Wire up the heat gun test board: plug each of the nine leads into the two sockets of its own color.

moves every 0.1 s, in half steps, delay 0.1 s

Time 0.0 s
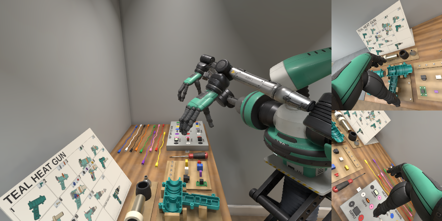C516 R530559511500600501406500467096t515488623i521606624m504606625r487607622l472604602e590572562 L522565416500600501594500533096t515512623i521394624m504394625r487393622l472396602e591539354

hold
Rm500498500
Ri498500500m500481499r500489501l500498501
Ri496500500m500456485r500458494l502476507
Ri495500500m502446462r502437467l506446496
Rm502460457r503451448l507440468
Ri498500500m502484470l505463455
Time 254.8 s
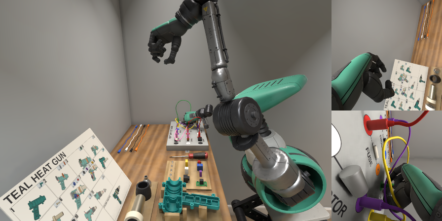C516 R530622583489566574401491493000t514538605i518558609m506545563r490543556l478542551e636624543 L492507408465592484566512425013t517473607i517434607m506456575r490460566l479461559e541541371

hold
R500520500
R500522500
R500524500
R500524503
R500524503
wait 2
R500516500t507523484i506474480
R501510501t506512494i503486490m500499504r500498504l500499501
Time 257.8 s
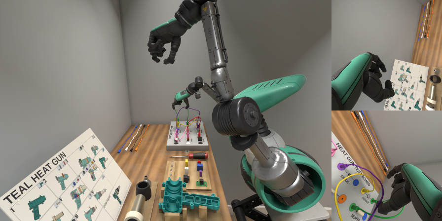C516 R513585563497590543400498496048t516504623i515589625m506544575r490540567l479539560e601595560 L492507408465592483566512425013t517473607i517434607m506456575r490460566l479461559e541541370

R415480430463504494500t499499502
R414492428463504494500
R412500430462504496500t499499500
R414508431463504497500e439464482
R415516432465504496500
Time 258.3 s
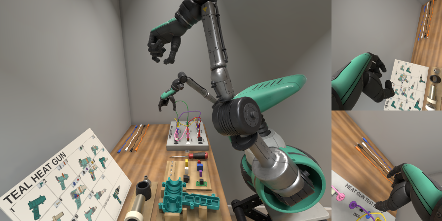C516 R491584544503599511400503499049t515503625i515591625m506544575r490540567l479539560e581583556 L492507408465592483566512425013t517473607i517434607m506456575r490460566l479461559e541541370

R418526432465504496500
R419540434463504497500
R423550438463506497500
R428560442463506497500
R432570446463506497500
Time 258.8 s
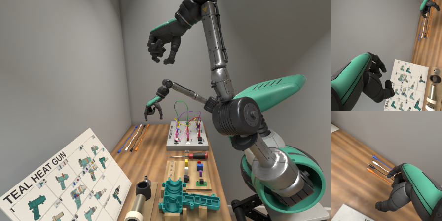C516 R471594526508597479400508501050t515503625i515591625m506544575r490540567l479539560e567582551 L492507408465592483566512425013t517473607i517434607m506456575r490460566l479461559e541541371

R440582452463506497500e475526494
R450594462465508499500e489532500
R462596473469508500500
R480564486480504500500
R493526496
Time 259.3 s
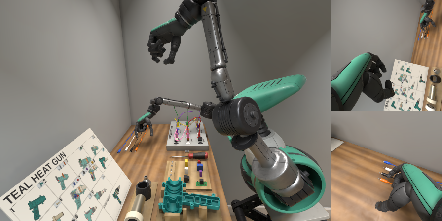C516 R460615515509587452401512504050t515503625i515591625m506544575r490540567l479539560e562589550 L492508409465592483566512425013t517473607i517434607m506456575r490460566l479461559e541541371

hold
hold
R492524500500504500500
R480550497500508500500
R476564496500508500500
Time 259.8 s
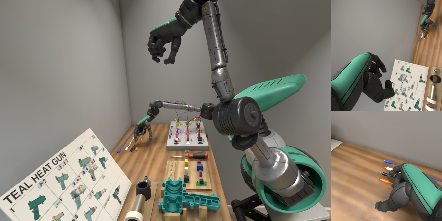C516 R458618515507587452401512505050t515503625i515591625m506544575r490540567l479539560e562590551 L492507408465592484566512425013t517473607i517434607m506456575r490460566l479461559e541541371

R482556496500506500500
R490544499
R499530501
R511518500
R518506499
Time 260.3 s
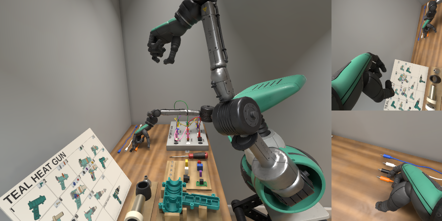C516 R455630514506587451401511509050t515503625i515591625m506544575r490540567l479539560e560594550 L492507408465592484566512425013t517473607i517434607m506456575r490460566l479461559e541541371

R525504497
R527504499
R528504497i499496501
R525504497e524494510
R517504497i499495501
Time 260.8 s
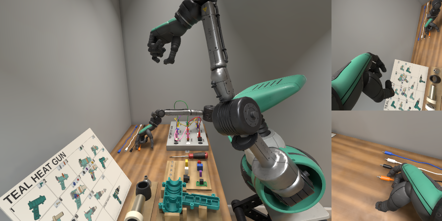C516 R461630514505587451401510509051t515503625i515594625m506544575r490540567l479539560e566595553 L492507408465592484566512425013t517473607i517434607m506456575r490460566l479461559e541541371

R508504500500500497500i499494501
hold
Ri499494500
R501504499t500501500i499497500
R503496500t500504496i500493493
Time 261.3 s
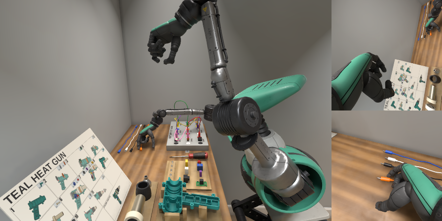C516 R462630514504587451401510509049t515503625i515591626m506544575r490540567l479539560e568594554 L492507408465592484566512425013t517473607i517434607m506456575r490460566l479461559e541541371

R503486500t500509489i500489484
R500476500t501511483i501489483
R501474499t501509486i501491489
R501480499t501510492i502490497
Rt500510498i501490500
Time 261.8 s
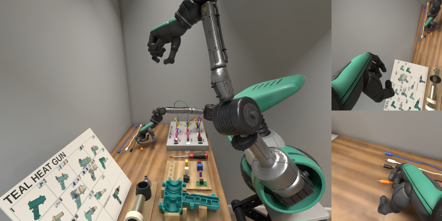C516 R462626514505587451401511509025t517518607i517573608m506544575r490540567l479539560e567593553 L492507408465592484566512425013t517473607i517434607m506456575r490460566l479461559e541541371

R500496500t501510499i501495500
R499496499500500503500t500503500i500498499r500500499
R497496497501500504500t501507497i502490495m500500497r500500498l500500498
R497496497500500506500t500497500i500498500m500500499r500500499l500501500
R497496497501500507500t500501500l500500501
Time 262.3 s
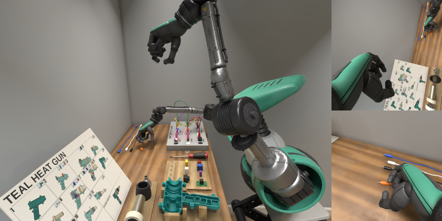C516 R462625513504587452401509509010t517528605i518562605m506544573r490540565l479539559e567592553 L492507408465592484566512425013t517473607i517434607m506456575r490460566l479461559e541541371

R497496497501500507500t501507498i501494499m500500499r500501499l500500499
R496498496501500507500t500500501i500502501m500500501r500500501l500499500
R496498496500500508500t500499501
R496496496500500508500l500500501
R497496497501500507500t500499500
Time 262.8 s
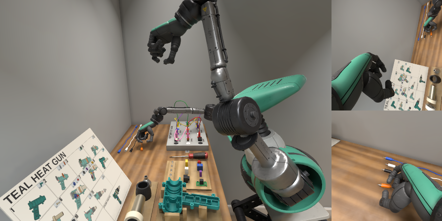C516 R460624512497588452400502509011t517528607i518566608m506544574r490540566l479539559e569593554 L492507408465592484566512425013t517473607i517434607m506456575r490460566l479461559e541541371

hold
hold
R489518503499488501500
R477534503499476501500
R473546504500470500500
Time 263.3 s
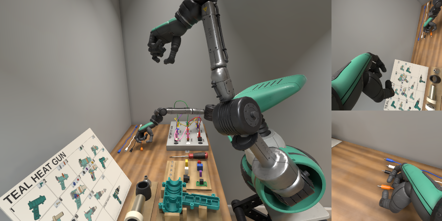C516 R459626513498588452400500504012t517528606i518566608m506544574r490540566l478539560e568594554 L492507408465592484566512425013t517473607i517434607m506456575r490460566l479461559e541541371

R477544503500472500500
R486540503
R496530501500494500500
R500518500
hold
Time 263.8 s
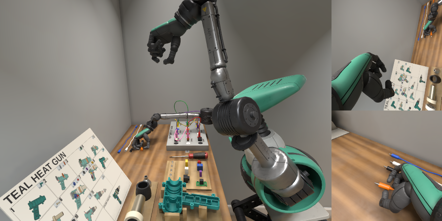C516 R455636513506588452401500488012t517528606i518566608m506544574r490540566l478539560e560598550 L492507408465592484566512425013t517473607i517434607m506456575r490460566l479461559e541541371

hold
hold
Rt500502500i500498500
Rt500505500i500496500
hold
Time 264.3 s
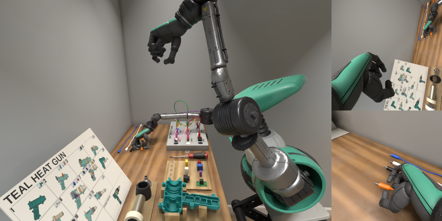C516 R455636513506588452401500488010t518530606i518565607m506544574r490540566l478539560e560598550 L492507408465592484566512425013t517473607i517434607m506456575r490460566l479461559e541541371

Ri500496501
Ri500496501
Ri500496501
Rt499502500i500495500
Rt500503500i501495500
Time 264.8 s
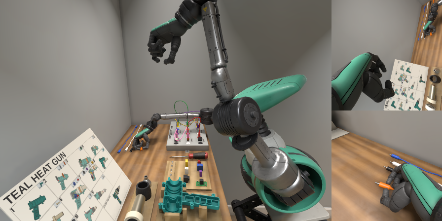C516 R455636513506588452401500488004t518533606i518559608m507544574r490540566l478539560e560598550 L492507408465592484566512425013t517473607i517434607m506456575r490460566l479461559e541541371

Rt500501500i500499500
Rt500501499i500498499m500500499r500500499l500500499
Rt500504498i500496498m500500497r500500497l501500497
Rt500507497i501493497
R503504500m500500497r500500497l501501497
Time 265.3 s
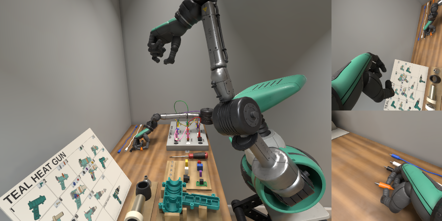C516 R455636513506588452401500488001t518535606i519557607m507544572r490540564l479539557e560598550 L492507408465592484566512425013t517473607i517434607m506456575r490460566l479461559e541541371

R503496500m500500497r500500497l501501497
R503488500m500500497r500500497
R501476501t501505498i501495498m500500497r500500497l500500498
R500466500t501503499i501497499m500500497r500500497l500500498e499484499
R501454499t501502499m500500497r500501498e499480499
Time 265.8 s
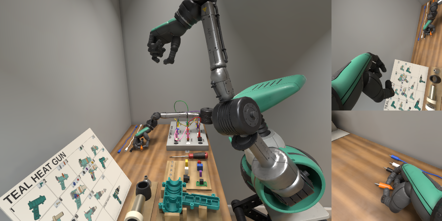C516 R455632513506588453401501488001t517535606i519557608m507544567r491540559l479540554e560596550 L492507409465592483566512425013t517473607i517434607m506456575r490460566l479461559e541541371

R501450499l500501499e497482497
R500466500i500497498r499502500e497490497
R500484500l500501500e499492499
hold
hold
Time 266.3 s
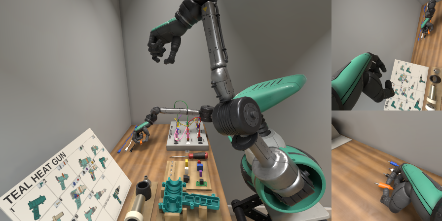C516 R455625513506588453401501488001t518534606i518557608m507544565r490542559l479541553e560594550 L492508408465592484566512425013t517473607i517434607m506456575r490460566l479461559e541541371

hold
R511458480508498503500
R523416460518496504500
R535390456525494506500t500503499m500500501
R544394467528494503500t500504499i501496498m500501500r500500499
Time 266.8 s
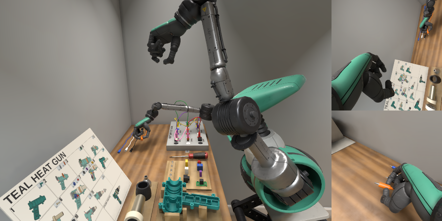C516 R459612508505592462401499486001t518534606i518557608m507544565r490542559l479541553e561588550 L492507409465592483566512425013t517473607i517434607m506456575r490460566l479461559e541541371

R554398486531492503500t500505498i501495498m500501499r500501498l500500499e516454496
R562404503534492506500i501495497m500501498e521456501
R572414524535492507500t501506497i501494497r500501498e534466508
R579428539535492507500i501493497l500501499e542480514
R581442555535490507500m500500499e550492518
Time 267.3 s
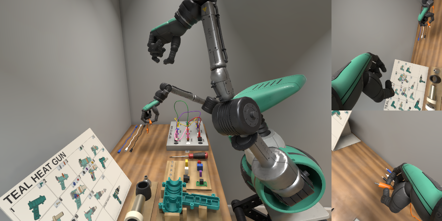C516 R475589511501600491402499479001t518535606i519557608m507545564r490543556l478541551e568579551 L492507408465592484566512425013t517473607i517434607m506456575r490460566l479461559e541541371

R581456566535490507500t500507497e555502521
R579470573533492507500i501493496
R578482580533492507500
R575494586531492508500
R571504590530492507500
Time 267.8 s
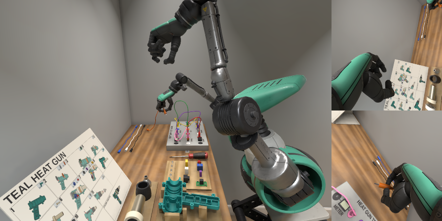C516 R495581531492598520404498472001t517535606i518557608m507545563r490543556l478542551e584584557 L492507408465592484566512425013t517473607i517434607m506456575r490460566l479461559e541541371

R567514592530492507500
R560520593528494508500
R555528595528494508500
R553536595528494508500
R550546592527494510500t501506498i501494497
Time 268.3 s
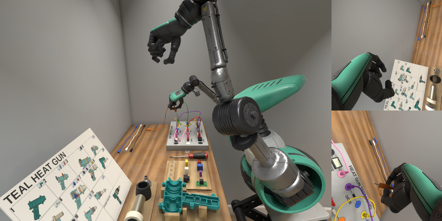C516 R509587557483589543406498466001t517535606i518557608m507545563r490543556l478542551e602597559 L492507408465592484566512425013t517473607i517434607m506456575r490460566l479461559e541541371

R550556586527494510500t502503499i501496498e582568483
R551568573528494511500t501503499i500497498m500500501r500500501l501499501e588576474
R551576556528494511500m500500502e593576463
R548572525524496510500m500499502r500499502l501499502e582566457
R540560497518496507500m500499502e568556457
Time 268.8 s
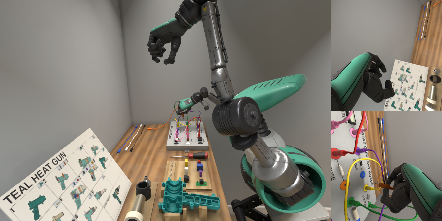C516 R521602574473575560408498461002t517534606i518557608m507545564r490543557l478541552e621612555 L492508409465592484566512425013t517473607i517434607m506456575r490460566l479461559e541541370

R532552482516496507500i501496498e558546456
R528550480513496504500e551540457
R517530486
R506512494501500501500
hold
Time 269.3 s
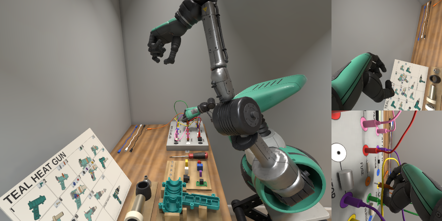C516 R528612571468567567409498458001t517534606i519557608m507544566r490542558l479541553e635623544 L492507408465592484566512425013t517473607i517434607m506456575r490460566l479461559e541541370

hold
hold
R499514501504500504500
R499526501506500508500
R499528501504500507500
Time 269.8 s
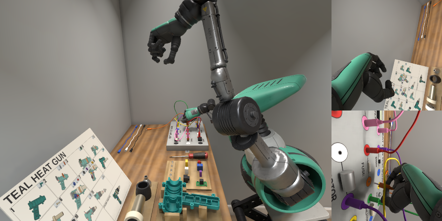C516 R527615571466564569409496459001t517534606i519557608m507544566r490542558l479541553e637625542 L492507408465592483566512425013t517473607i517434607m506456575r490460566l479461559e541541370

R500518500
R500512500
R501508499
R503504497497500500500
R504502493496500499500
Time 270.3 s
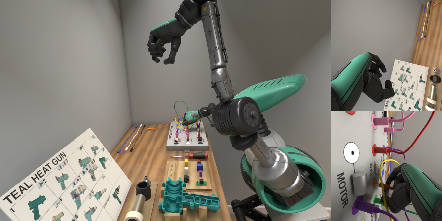C516 R527618571465564569409495459001t517534606i519557608m507544566r490542558l479541553e639626540 L492507408465592484566512425013t517473607i517434607m506456575r490460566l479461559e541541370

R504500490494500497500
R504500490494500497500
R503502494t501504498
R501502499499500499500
Rt501505498m500500499
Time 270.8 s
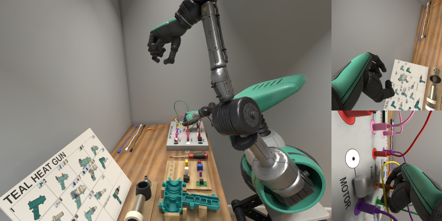C516 R528618569466566567409495459001t517534606i519557608m507544566r490542558l479541553e639625540 L492507408465592484566512425013t517473607i517434607m506456575r490460566l479461559e541541370

Ri501495498m500501498r500501499l500501499
Rt501506498i501494497r500501498
Rt501507497i501493497l500501498
Rt502510496i502490495l500500499
R501500499t503518490i504483489m500500501r500500501l500499501e496510499
R501502499t504526481i505475480r500500501e500510497
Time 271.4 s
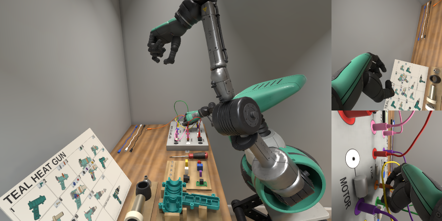C516 R528618569466567566409495459001t517535606i519557608m507545564r490543557l478542551e639625540 L492507408465592484566512425013t517473607i517434607m506456575r490460566l479461559e541541370

R501510499t505527480i506474478m500500499r499500500l501500500
R503516500t505525483i506476481r500500499
R503522500t506527480i507474478l500501499
R503524500i507473478r500501499
R503528500l500500499
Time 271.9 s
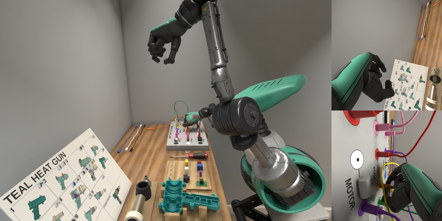C516 R528620569466566567409495459000t516537606i518558608m507545563r490543557l478542551e640626539 L492507408465592484566512425013t517473607i517434607m506456575r490460566l479461559e541541371

R503526503
hold
hold
hold
R500524500
hold
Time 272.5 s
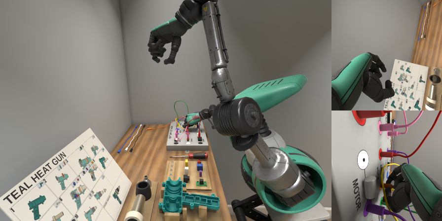C516 R529622569466566567409494459000t514538604i518559609m507545563r490544556l478542551e641627538 L492508408465592484566512425013t517473607i517434607m506456575r490460566l479461559e541541370

R500526503
hold
Rt508525483
R499522501
hold
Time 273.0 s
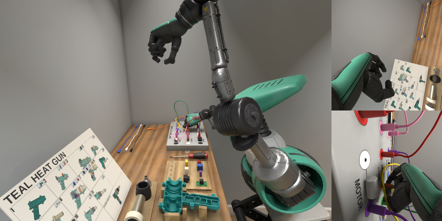C516 R529622569466566567409494459000t514538604i518559609m507545563r490544556l478542551e641627538 L492507408465592484566512425013t517473607i517434607m506456575r490460566l479461559e541541371

hold
R500516500t507522485i506474480r500499500l500500501
R501510501t505511495i503485490m500499505r500499502l500500503e499506499
R501506501t504496502i500501498m500500506r500498505l501498507
R501502499t503490503i499507499m500499507r500499506l501498504
R503496497t503489502i498508499r500499505l500499502
R503482494m499500504r500499504l500500502
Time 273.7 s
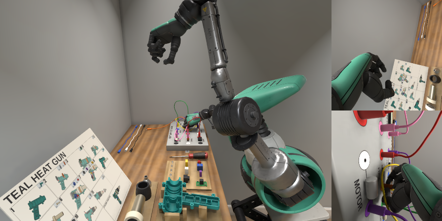C516 R529622568466567566409495459004t517534606i518561607m507544569r490542561l478540556e640627538 L492508408465592484566512425013t517473607i517434607m506456575r490460566l479461559e541541371

R506458489t501498500i500502500m499500505r500499505
R507434484m500500503e480488523
R507410487t500501500i500499500l501500501e465482535
R503402492e456470544
R501432496r500500499l500500501e469474531
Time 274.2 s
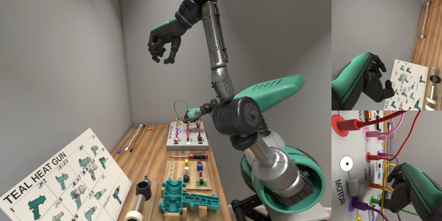C516 R530607566466567566409495459012t518528607i518566608m506543574r490540567l479540558e634623545 L492507408465592483566512425013t517473607i517434607m506456575r490460566l479461559e541541371

Rl500499501
hold
hold
hold
hold
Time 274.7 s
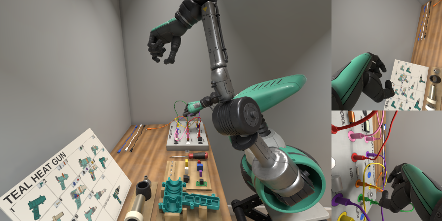C516 R530601565466567566409495459012t518528607i517566608m506543574r490540566l479539560e632621546 L492507409465592484566512425013t517473607i517434607m506456575r490460566l479461559e541541371

hold
R499502501
hold
R500500500
hold
R500496500499502499500
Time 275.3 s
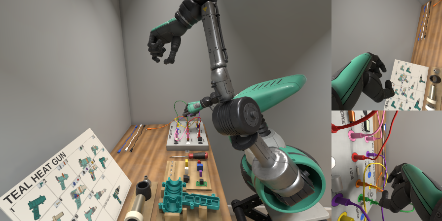C516 R530601565467567566409495459012t518528607i517566608m506543574r490540566l479539560e632621546 L492507408465592484566512425013t517473607i517434607m506456575r490460566l479461559e541541371

R490478504492512497500
R480458509483524494500
R472450509479530493500
R469454511477532492500
R465458513477532494500
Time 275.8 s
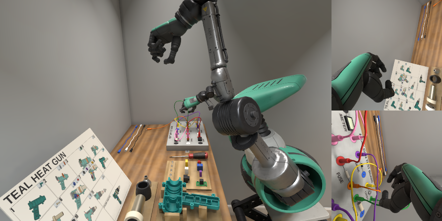C516 R526594567480576562403495475012t518528607i517566608m506543574r490540566l479539560e624613553 L492507409465592483566512425013t517473607i517434607m506456575r490460566l479461559e541541370

R462462516477532494500
R459466516477532497500
R455472517477532497500
R453476519477532500500
R453480519479532501500
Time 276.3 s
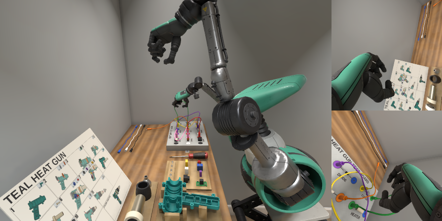C516 R515586571501589546400497507012t518528607i517566608m506543574r490540566l479539560e603596559 L492507408465592483566512425013t517473607i517434607m506456575r490460566l479461559e541541370

R452484520479532504500
R451486521479532504500
R451490521477532506500
R449494520479532507500
R449500520480532509500
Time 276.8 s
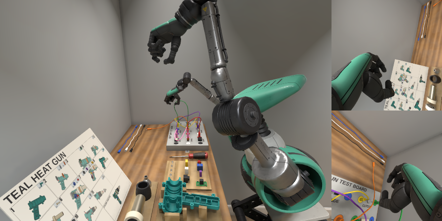C516 R503583575507596525407498536012t518528607i517566608m506543574r490540566l479539560e589589559 L492507408465592483566512425013t517473607i517434607m506456575r490460566l479461559e541541370

R449502520480532509500
R449506523480532511500e465482490
R448510521482532513500e470484490
R449514520483532514500e473486490
R451518519483532514500
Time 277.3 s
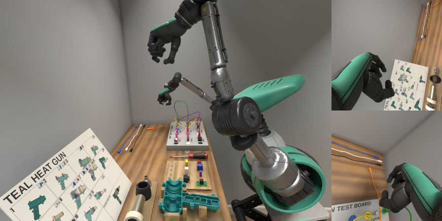C516 R489585580503600506421498561012t518528607i517566608m506543574r490540566l479539560e579584556 L492507408465592484566512425013t517473607i517434607m506456575r490460566l479461559e541541370

R452522520482532516500
R452528520483532517500
R455532520484532518500
R455536517487532518500
R458540517487532518500
